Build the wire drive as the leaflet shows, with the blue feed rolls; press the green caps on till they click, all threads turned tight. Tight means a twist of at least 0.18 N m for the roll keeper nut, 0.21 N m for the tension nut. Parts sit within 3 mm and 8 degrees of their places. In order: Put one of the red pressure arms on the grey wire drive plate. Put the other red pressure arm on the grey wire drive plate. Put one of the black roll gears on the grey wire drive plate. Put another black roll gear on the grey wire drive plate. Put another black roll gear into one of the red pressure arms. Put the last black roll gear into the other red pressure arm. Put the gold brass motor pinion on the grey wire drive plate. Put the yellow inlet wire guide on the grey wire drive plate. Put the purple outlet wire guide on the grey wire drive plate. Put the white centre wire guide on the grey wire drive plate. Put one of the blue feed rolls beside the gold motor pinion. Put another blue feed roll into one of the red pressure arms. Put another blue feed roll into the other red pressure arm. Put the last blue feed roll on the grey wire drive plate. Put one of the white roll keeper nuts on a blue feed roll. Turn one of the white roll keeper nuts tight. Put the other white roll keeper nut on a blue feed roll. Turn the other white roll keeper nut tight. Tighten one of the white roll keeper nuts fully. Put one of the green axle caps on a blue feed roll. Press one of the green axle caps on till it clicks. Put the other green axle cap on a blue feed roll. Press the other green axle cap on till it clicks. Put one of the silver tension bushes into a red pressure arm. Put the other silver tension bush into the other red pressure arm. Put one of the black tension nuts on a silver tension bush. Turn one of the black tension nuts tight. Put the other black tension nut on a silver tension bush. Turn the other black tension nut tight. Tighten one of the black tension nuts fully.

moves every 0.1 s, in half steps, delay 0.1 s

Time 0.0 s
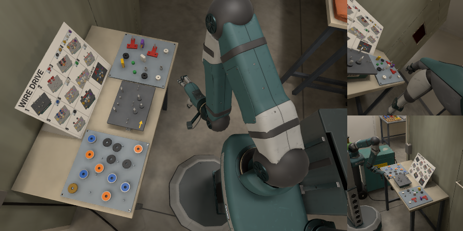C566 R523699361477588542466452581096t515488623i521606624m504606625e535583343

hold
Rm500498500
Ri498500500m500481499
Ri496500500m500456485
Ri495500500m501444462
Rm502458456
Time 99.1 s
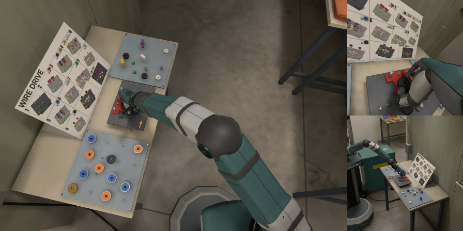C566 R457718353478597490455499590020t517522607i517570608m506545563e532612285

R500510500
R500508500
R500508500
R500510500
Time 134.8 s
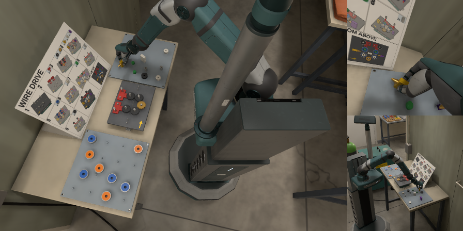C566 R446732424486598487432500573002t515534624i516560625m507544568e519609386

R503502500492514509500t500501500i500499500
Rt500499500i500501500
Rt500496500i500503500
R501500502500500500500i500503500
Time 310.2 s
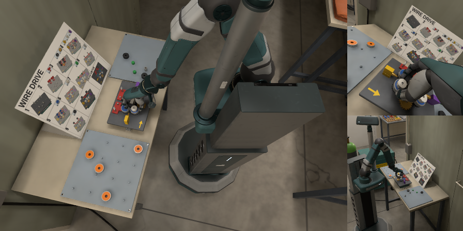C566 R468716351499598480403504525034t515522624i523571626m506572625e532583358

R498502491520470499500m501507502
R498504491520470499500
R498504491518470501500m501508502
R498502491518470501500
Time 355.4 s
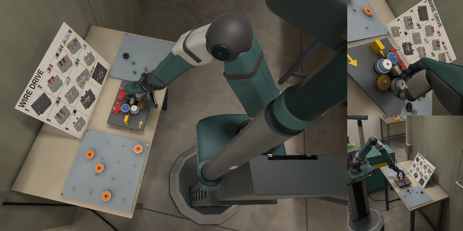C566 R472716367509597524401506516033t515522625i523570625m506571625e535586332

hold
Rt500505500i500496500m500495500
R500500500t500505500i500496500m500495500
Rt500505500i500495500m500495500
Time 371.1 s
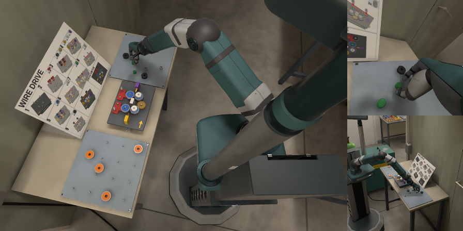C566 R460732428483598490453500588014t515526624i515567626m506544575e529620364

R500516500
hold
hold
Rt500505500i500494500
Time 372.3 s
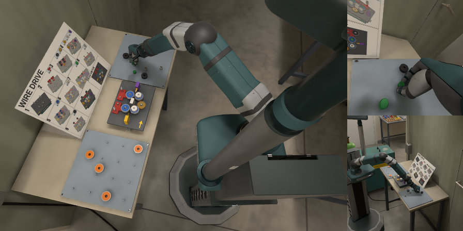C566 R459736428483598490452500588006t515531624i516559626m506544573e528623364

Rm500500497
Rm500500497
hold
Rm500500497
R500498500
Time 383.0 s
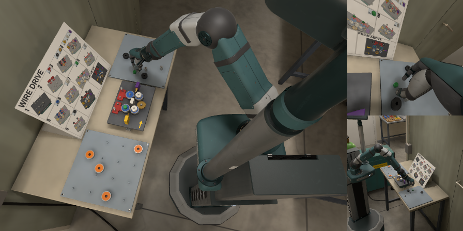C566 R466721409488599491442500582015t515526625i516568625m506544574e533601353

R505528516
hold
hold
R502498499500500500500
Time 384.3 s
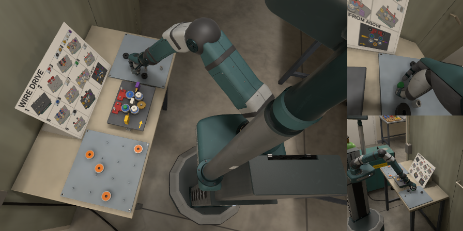C566 R462736413488599491442500582015t515526625i516568625m506544574e527615359

hold
R500500500t500506500i500496500
hold
Rt500506500i500496500
Rt500506500i500495500
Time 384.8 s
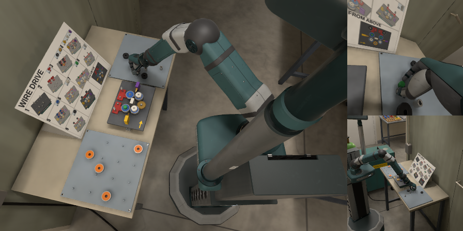C566 R462736413488599491442500582011t515529625i516566625m506544574e527615359

Rt500505500
Rt500505500i500495500
Rt500504499i500497499
Rt501507497i501493497m500500497
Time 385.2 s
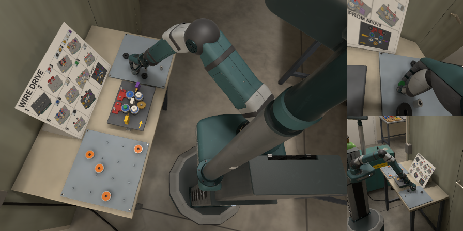C566 R462736413488599491442500582005t515533625i515563626m506544574e527615359

Rt500507497
Rt500509497i501492498m500500497
Rt500509498m500500497
Rt501508498i501493499m500500497
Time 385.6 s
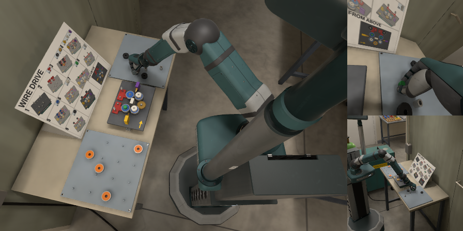C566 R462736413488599491442500582004t515534624i516562625m506544571e527615359

Rt501505499i501495499m500500497
R500492500m500500497
R500476497m500500499
R500460490500498500500
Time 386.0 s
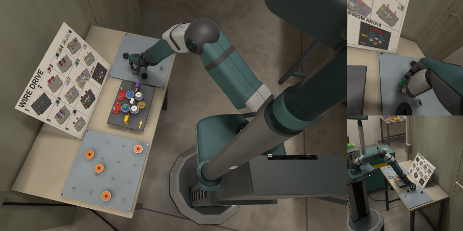C566 R462736413488599491442500582004t515534624i516562626m506544568e527615359

R500448474500496500500
R501444456500494500500
R500442439500492500500
R499446424499490498500
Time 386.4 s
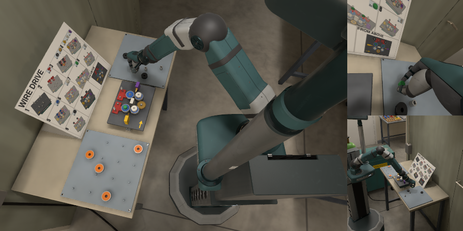C566 R462727409488599492441500581005t515534625i516562626m506544568e530605354

R500454416499488498500t501506499i500494499
R499460412500486500500t502507498i501493498
R497466413500486500500t502508498i501492498m500500499
R497474416499486498500m500500498
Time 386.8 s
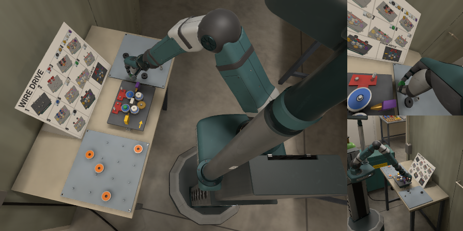C566 R462715390489599491433499575004t515534625i516562626m506544568e533594344

R497482423499488498500
R497492436499490498500m500500498
R497506448499492498500t501507498
R498512466500494500500t500505499i500495499
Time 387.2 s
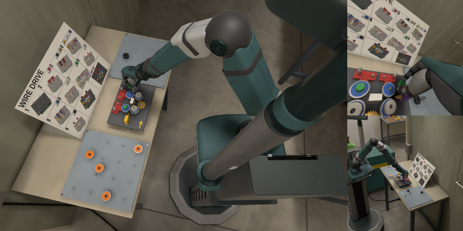C566 R462710375490599490427500568004t516534625i516562626m506544566e535588336

R498508484m500500501
Rm500500502
Ri501494498
R499500498
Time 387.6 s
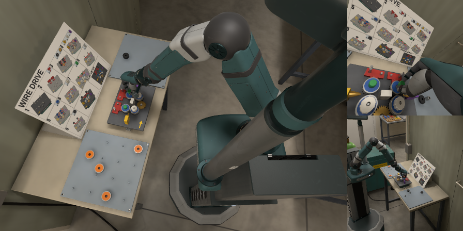C566 R462712370490599489425500566005t515533625i515562626m506544565e534588334

hold
hold
R499502498502496499500
R498504497505490496500
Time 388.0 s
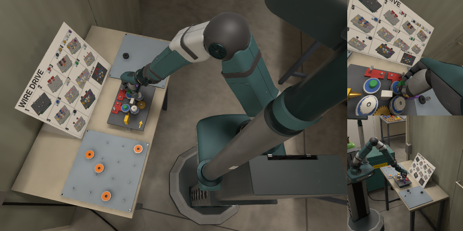C566 R462712370490599489425500566005t515533625i516562626m506544567e534588334

R498506497505492496500
R499510498
R500510500
R500510500
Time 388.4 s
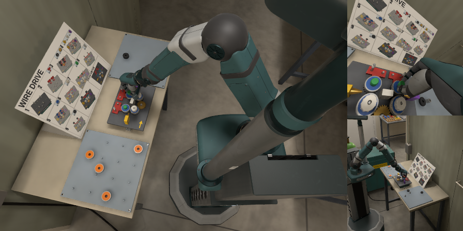C566 R462714370493599491422500562005t515533625i516562626m506544567e533589335

R500510500
R500510500
hold
hold
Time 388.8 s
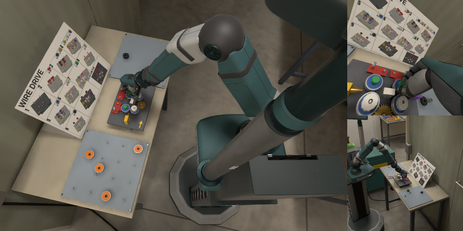C566 R462716370493599491422500562005t515533625i516562625m506544567e532590335

Ri500496499m500500501
Rt501502500i500498500
Rt500499500i500501500m500500499
Rt500497500i500503500m500500499
Rt500495500i500505500
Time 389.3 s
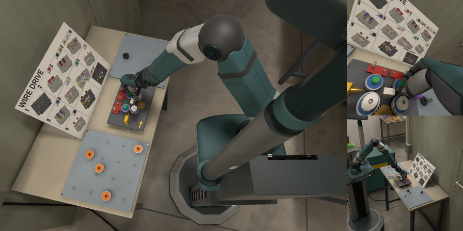C566 R462716370492599491422500562006t515532625i516562626m506544567e532590335

Ri500504500
Ri500501500m500500502
Rm500498504
Rt500500499m500499504
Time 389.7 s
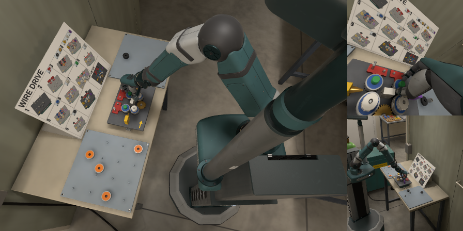C566 R462716370493599491422500562012t515528625i516566626m506544567e532590335

Rm500499504
hold
Rm500500502
Rm500501502
hold
R500486500
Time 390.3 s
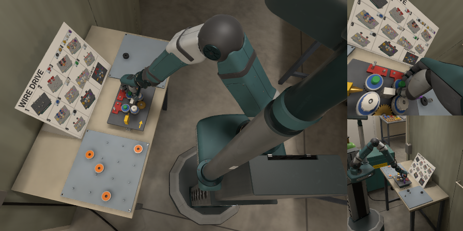C566 R462716370493599491422500562011t515528624i516566626m506543573e532590335

R502470499m500500501
R506474501
R510492503
R508502504
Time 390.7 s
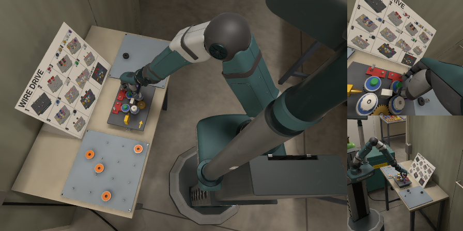C566 R462712370492599492422499562011t515528624i516566626m506543574e534588334

R504502502
hold
Rt500505500i500495500
hold
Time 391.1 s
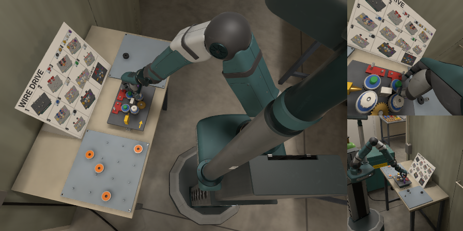C566 R463712370493599492422499563011t515528624i516565626m506543574e535588334

Ri500494500
R500500500t500504500i500494500
Rt500504500i500494500
Rt500504500i501494500
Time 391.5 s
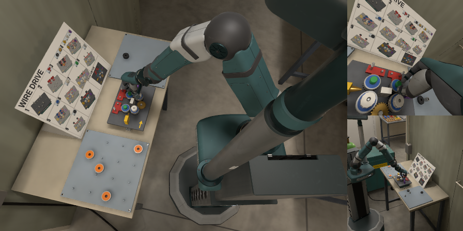C566 R463712370493599492422500563003t515533624i516559626m506543574e535588334

Rt500504500i501493499
Rt500504500
R500502500t500504500
R500508500t500505500i500499500
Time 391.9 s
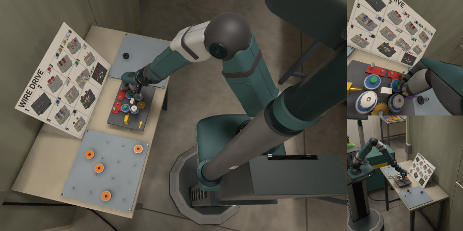C566 R463712370493599492422500563000t515538624i517551625m506543574e535588334

R500510500t500504500
R503512500t501509497i502491497m500500497
R503518500499500498500t501505498i501495499
R502522499m500500497
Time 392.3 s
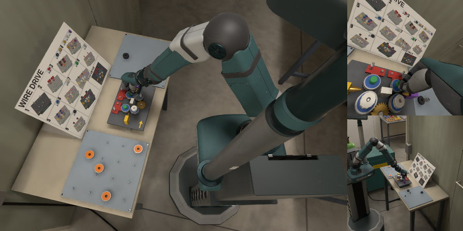C566 R463713370492599492422499563000t515540625i517550625m506543573e534588335

R503526498t501508497i501493497m500500497
R503530498t500507499i500499500
R505532496t501512497i501494498m500500499
Rm500500501
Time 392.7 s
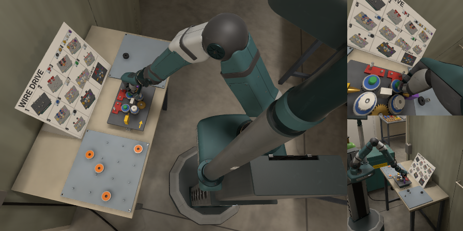C566 R463714371491599492422498563000t515537626i518547624m507543569e533589335

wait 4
R506526495
R506512495
R505498496
R503484498t500504499i499502501m500500501
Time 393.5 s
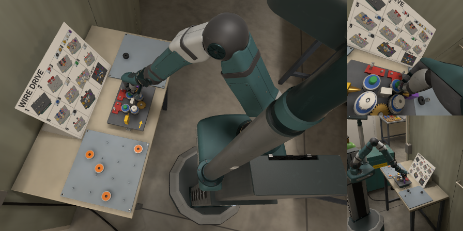C566 R463714370492599492422499563000t515539625i518548625m506543570e534589335

R502474499m500500502
Rt501505499i499500500m500500503
Rt501509497i501495498
Rt501511497i501492498m500501500
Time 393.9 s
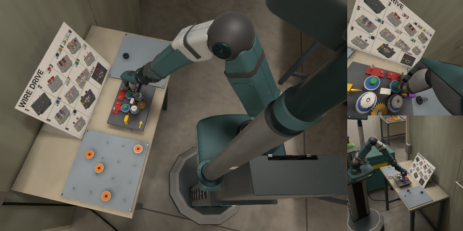C566 R463710370493599491422500563000t514539625i517551625m506543572e536586333

Rt502514495i502488495m500500498
R505498503500502500500t502515495i502487495m500500498
R517498522500506500500t502507497i501495498m500500499
R534502542500510500500t501493499i499508500m500500502
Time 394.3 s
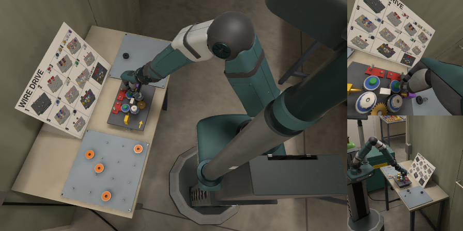C566 R464710370493599491422500563000t514541625i517551625m506543571e536586334

R547508560500516500500t501485500i499517501m500500503
R556512570500518500500t501485500i499516500
R561518577502520499500i499511500
R563520580502520499500t500496500
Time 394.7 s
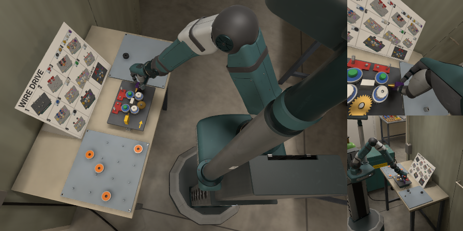C566 R473711382492599492430500571008t515530624i516564626m507543574e539586339

R563522580502520499500
R565522579502520499500
R565524579502520499500
R561522577502518499500
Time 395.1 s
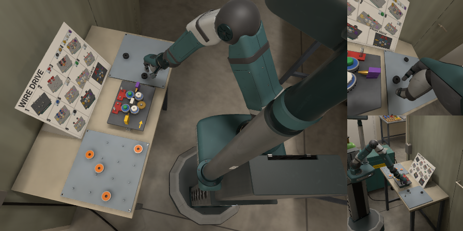C566 R486716399492599494441500581015t515526624i515568625m507543574e543589348

R555522569502516499500
R548520557502514499500
R538520544500512500500t500501500
R529518533501508502500
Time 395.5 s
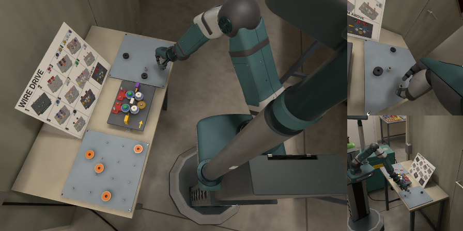C566 R497721413491599495452500588015t515526624i515568625m507543574e546594356

R518510519
hold
R503500500500500500500
hold
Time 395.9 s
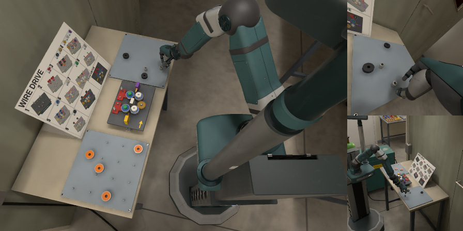C566 R501723418491599496455500589014t515527624i515568625m507543574e547596359

hold
R500502503
R491518505500498500500
R481534508
R479540509500498500500
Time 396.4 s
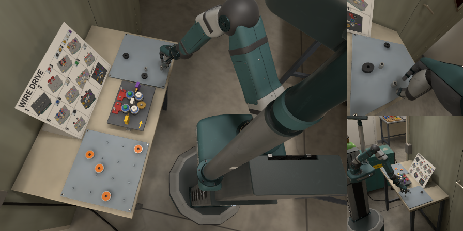C566 R500725418491600496455500589014t515527624i515568625m507543574e546597360

R485538507500498500500
R494530502
R498522501
R500512500
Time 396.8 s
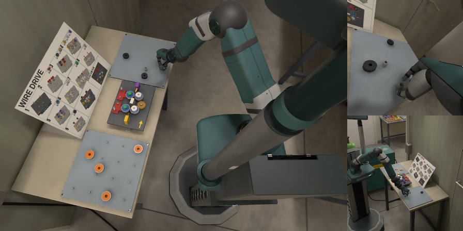C566 R497733420491600495454500589014t515527624i515568625m507543574e542604364

hold
hold
Rt500505500i500496500
hold
Rt500505500i500496500
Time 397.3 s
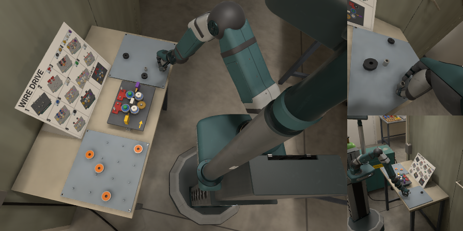C566 R497735420491600495454500589013t515528624i515567625m507543574e542605364

Rt500504500i500496500
Rt500504500i500496500
Rt500504500i500495500
Rt500501500i500499500
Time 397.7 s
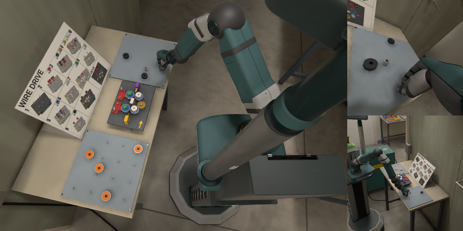C566 R497735420491600495454500589004t515533625i515562626m507543574e542605364

Rt500504498i501495498m500500499
Rt500506498i501493498m500500497
Ri501493498
Rt501507498m500500497
